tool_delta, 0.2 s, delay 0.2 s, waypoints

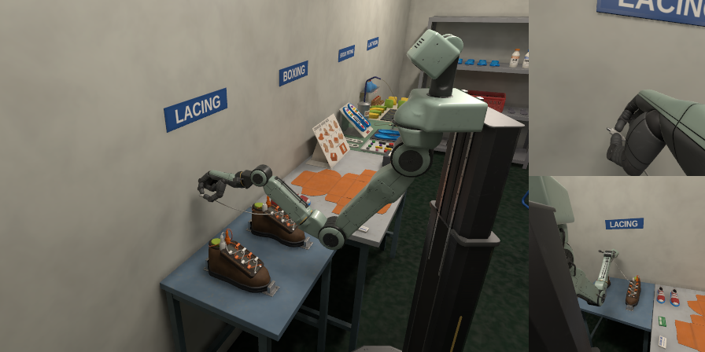R -255 702 1303, -67 73 -14, -60 -42 68, 0, tips 23 43 129, 25 67 130, 8 54 76, -13 51 68. Base. Camera 1002, -1 43 90, 100 1 0

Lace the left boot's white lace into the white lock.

R485537401487487493501t504529483i507473479m500500500r500500500 B501500500
